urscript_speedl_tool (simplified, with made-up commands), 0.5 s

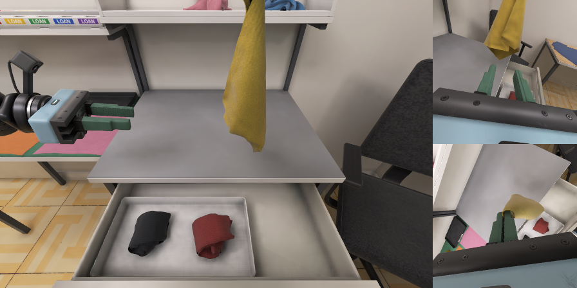R 45 -12 333, 12 86 50, 71 28 -65, 2. L -178 195 293, 96 19 18, 19 0 -98, 34. Base. Head 0 42. Camera 523, 0 67 74, 100 0 0

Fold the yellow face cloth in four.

right: speedl(in_tool([0.004, -0.030, 0.007, 0.14, 0.38, -0.54]), a=5)
right: rq_move(255)
left: speedl(in_tool([0.000, 0.000, 0.000, 0.00, 0.00, 0.00]), a=5)
left: rq_move(177)
set_base([0.000, 0.000, 0.000])
set_head([0.00, 0.00])
